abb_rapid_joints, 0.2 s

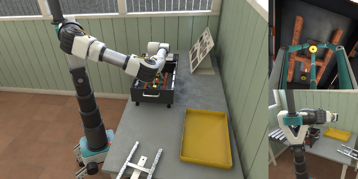R joints 66 34 -83 92 -111 84 101, 487 -74 88, 0 0 -100, -73 68 0, 33, tips 0 -23 199, 20 12 200, -20 11 200. Torso joints 456. Base. Camera 72 -1204 908, 19 80 -57, 95 -28 -9
MoveAbsJ [65.5,33.8,-82.6,92.2,-110.8,84.3,101.1], vmax, fine, tool0;
g_MoveTo 33.3;
Set_thumb [0.0,-23.1,199.4];
Set_index [19.9,11.7,199.8];
Set_middle [-19.9,11.3,199.9];
Set_torso [455.8];
Set_base [0.0,0.0,0.0];

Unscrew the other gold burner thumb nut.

MoveAbsJ [62.6,33.3,-78.3,92.0,-113.0,87.1,142.0], vmax, fine, tool0;
g_MoveTo 33.1;
Set_index [19.8,11.6,199.8];
Set_middle [-19.8,11.2,199.9];
Set_base [0.0,-0.1,0.0];
